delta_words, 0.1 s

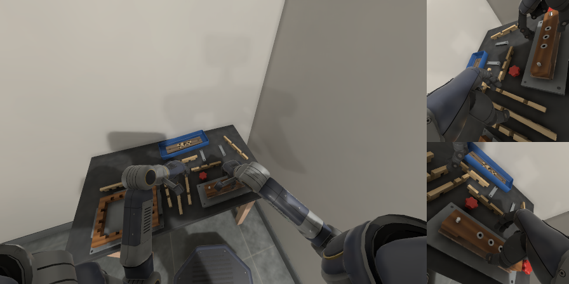R 68 585 305, 1 100 0, -35 0 93, 55, tips 15 11 125, 24 81 126, 7 81 126, -10 40 60, -21 39 55. L -139 564 289, 0 100 0, -44 0 -90, 52, tips 15 -14 124, 24 -80 125, 6 -81 125, -10 -40 66, -21 -39 59. Base. Camera 672, 0 74 67, 100 0 0

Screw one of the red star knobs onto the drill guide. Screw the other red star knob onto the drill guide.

R right 15 up 22 away 6 ccw 8 close 1t500501500i500500500m500500500r500500501l500500501 L right 0 open 2t500501500i500499500m500499500r500500499l500500500 B500500500
